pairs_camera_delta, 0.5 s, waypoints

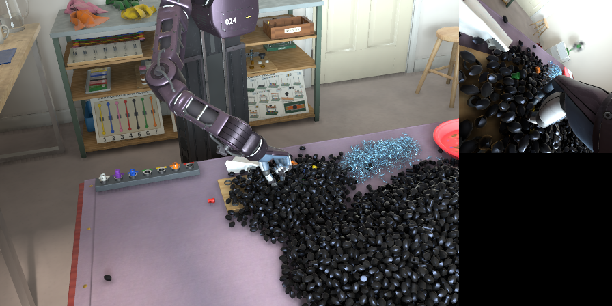R 126 72 1262, 33 90 28, 65 -43 62, 7, tips 13 25 104, 13 53 105, 5 37 62, -8 34 56, -18 33 50. Base. Camera 733, -7 -87 -49

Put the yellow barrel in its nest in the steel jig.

position x=+0 y=+1 z=+0 rotation rx=-0.1 ry=+0.0 rz=+0.1 grip=-5 thumb thumb_x=+0 thumb_y=+4 thumb_z=+0 index index_x=+0 index_y=-3 index_z=+0 middle middle_x=+0 middle_y=+0 middle_z=-1 ring ring_x=+0 ring_y=+0 ring_z=-1 little little_x=+0 little_y=+0 little_z=-1 | base forward=+0 left=+0 turn_left=+0.0
